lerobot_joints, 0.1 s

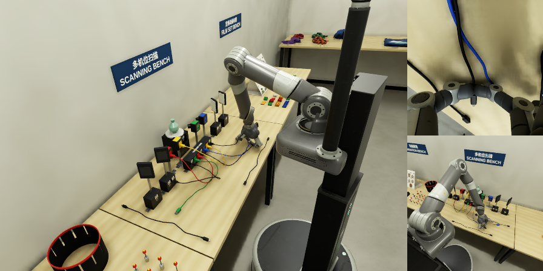R joints -16 61 -30 120 -109 -12 128, 467 -165 5, -1 -28 -96, 98 -21 5, 0, tips 0 -14 157, 30 121 160, 0 7 160, -30 118 162. Torso joints 877. Base. Camera -272 1027 956, 60 -60 -52, -74 -67 -8
{"j1.pos": -16.5, "j2.pos": 60.8, "j3.pos": -30.0, "j4.pos": 119.6, "j5.pos": -109.0, "j6.pos": -12.2, "j7.pos": 128.3, "grip.pos": 0, "thumb_x.pos": 0.0, "thumb_y.pos": -13.6, "thumb_z.pos": 157.2, "index_x.pos": 30.3, "index_y.pos": 121.5, "index_z.pos": 159.5, "middle_x.pos": 0.0, "middle_y.pos": 7.3, "middle_z.pos": 159.9, "ring_x.pos": -30.3, "ring_y.pos": 118.3, "ring_z.pos": 162.0, "t1.pos": 876.8, "forward.pos": 0.0, "left.pos": 0.0, "turn_left.pos": 0.0}

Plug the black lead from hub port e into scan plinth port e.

{"j1.pos": -17.0, "j2.pos": 60.5, "j3.pos": -30.7, "j4.pos": 119.9, "j5.pos": -109.1, "j6.pos": -12.9, "j7.pos": 128.8, "grip.pos": 0, "thumb_x.pos": 0.0, "thumb_y.pos": 0.1, "thumb_z.pos": 149.3, "index_x.pos": 30.3, "index_y.pos": 114.3, "index_z.pos": 164.8, "middle_x.pos": 0.0, "middle_y.pos": -14.8, "middle_z.pos": 144.2, "ring_x.pos": -30.3, "ring_y.pos": 110.3, "ring_z.pos": 168.0, "t1.pos": 876.7, "forward.pos": 0.1, "left.pos": 0.0, "turn_left.pos": 0.0}
